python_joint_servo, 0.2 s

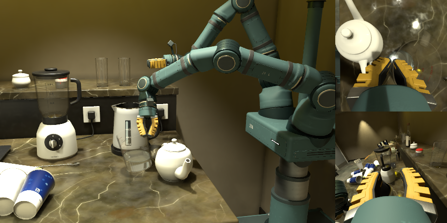R joints -31 22 -52 126 -21 -54 10, 614 -299 385, 100 -1 -7, -1 -100 0, 42. L joints -19 72 8 58 124 -78 127, 670 11 149, 9 49 -87, 98 -18 0, 1. Torso joints 186. Camera 810 1168 533, -18 -95 -25, -98 18 1
right.servo_j([-0.550, 0.390, -0.914, 2.204, -0.373, -0.939, 0.176])
right.gripper.move(0.042)
left.servo_j([-0.328, 1.249, 0.133, 1.011, 2.161, -1.369, 2.215])
left.gripper.move(0.001)
torso.move(0.186)

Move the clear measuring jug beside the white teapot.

right.servo_j([-0.549, 0.390, -0.914, 2.204, -0.374, -0.939, 0.176])
right.gripper.move(0.040)
left.servo_j([-0.337, 1.291, 0.128, 0.983, 2.167, -1.376, 2.265])
left.gripper.move(0.000)
